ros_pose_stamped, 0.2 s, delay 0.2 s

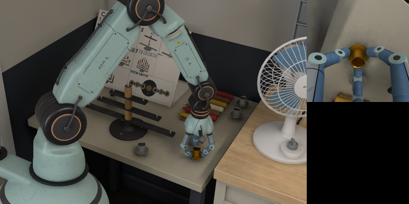R 318 -265 31, 1 0 -100, 1 100 0, 36, tips 0 -25 147, 23 13 147, -23 13 147. Base. Camera -848 -716 1039, 74 39 -55, 48 -88 2
pose: {position: {x: 0.3179, y: -0.2651, z: 0.0310}, orientation: {x: 0.003, y: 1.000, z: -0.002, w: 0.003}}
gripper: {position: 0.0364}
thumb: {thumb_x: 0.0000, thumb_y: -0.0252, thumb_z: 0.1469}
index: {index_x: 0.0230, index_y: 0.0130, index_z: 0.1466}
middle: {middle_x: -0.0233, middle_y: 0.0135, middle_z: 0.1466}
base: {forward: 0.0000, left: 0.0000, turn_left: 0.000}

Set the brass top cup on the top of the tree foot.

pose: {position: {x: 0.3179, y: -0.2651, z: 0.0312}, orientation: {x: 0.003, y: 1.000, z: -0.002, w: 0.003}}
gripper: {position: 0.0225}
thumb: {thumb_x: 0.0000, thumb_y: -0.0164, thumb_z: 0.1469}
index: {index_x: 0.0179, index_y: 0.0102, index_z: 0.1466}
middle: {middle_x: -0.0183, middle_y: 0.0099, middle_z: 0.1466}
